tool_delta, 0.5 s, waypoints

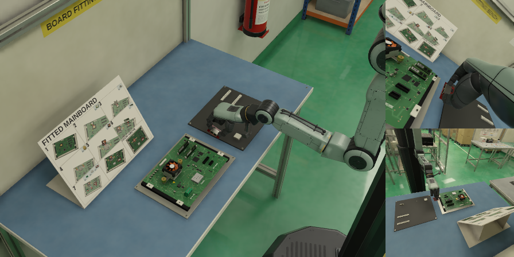R 99 1304 1253, -28 95 15, -79 -32 52, 14, tips 19 33 148, 20 78 150, 8 54 76, -13 52 68. Camera 1387, 0 72 70, 100 -1 0

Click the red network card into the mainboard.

R537486495509504435486t502517495i503482495m500500501r500500500
